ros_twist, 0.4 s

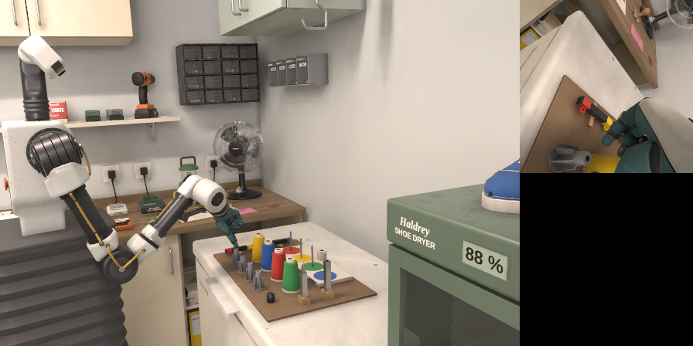R 498 -178 78, 38 -17 -91, 41 91 0, 18, tips 15 23 124, 15 70 125, 6 43 74, -10 40 66, -21 39 60. Base. Camera -88 -1364 545, 49 85 -19, 86 -51 -4

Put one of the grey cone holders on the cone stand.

twist: {linear: {x: 0.002, y: -0.001, z: -0.058}, angular: {x: -0.02, y: -0.01, z: 0.00}}
gripper: {position: 0.011}
thumb: {thumb_x: -0.001, thumb_y: 0.013, thumb_z: -0.001}
index: {index_x: 0.000, index_y: -0.010, index_z: -0.001}
middle: {middle_x: 0.000, middle_y: 0.000, middle_z: 0.000}
ring: {ring_x: 0.000, ring_y: 0.001, ring_z: 0.001}
little: {little_x: 0.000, little_y: -0.003, little_z: 0.000}
cmd_vel: {linear: {x: 0.000, y: 0.000}, angular: {z: 0.000}}
